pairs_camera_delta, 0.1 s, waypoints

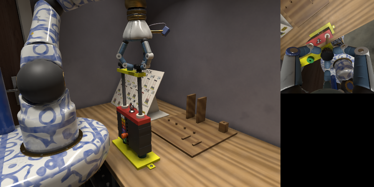R -4 -80 593, 4 96 28, -46 27 -84, 34, tips 0 -25 132, 22 12 132, -21 13 132. Base. Camera 431, -3 -96 -28

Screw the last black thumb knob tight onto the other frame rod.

position x=+0 y=+0 z=+0 rotation rx=-1.9 ry=-48.0 rz=-14.0 grip=+3 thumb thumb_x=+0 thumb_y=-1 thumb_z=+0 index index_x=+1 index_y=+0 index_z=+0 middle middle_x=-1 middle_y=+1 middle_z=-1 | base forward=-1 left=+0 turn_left=+0.0
